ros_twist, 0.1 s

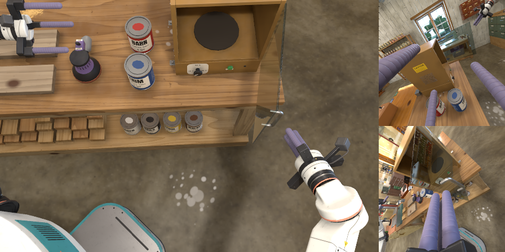R 751 -262 1274, 48 71 -51, 80 -60 -8, 9. L 554 395 1331, 72 -69 -7, -69 -70 -21, 116. Camera 380 -232 2102, 24 21 -95, 67 -74 0

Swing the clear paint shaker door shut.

right_twist: {linear: {x: 0.173, y: 0.120, z: -0.014}, angular: {x: -0.24, y: 0.06, z: -0.17}}
right_gripper: {position: 0.000}
left_twist: {linear: {x: 0.000, y: 0.000, z: 0.000}, angular: {x: 0.00, y: 0.00, z: 0.00}}
left_gripper: {position: 0.116}
